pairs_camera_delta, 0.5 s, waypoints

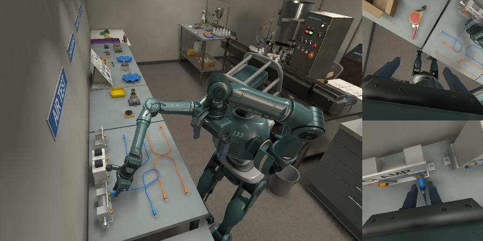R -324 353 1034, -49 79 37, -33 -56 76, 28. L 89 81 674, -5 82 58, -59 -49 64, 110. Base. Camera 952, 5 -81 -58

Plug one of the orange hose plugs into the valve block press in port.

R: position x=+13 y=-45 z=-4 rotation rx=-0.5 ry=+8.3 rz=+6.0 | L: position x=+0 y=+0 z=+0 | base forward=+0 left=+0 turn_left=+0.0
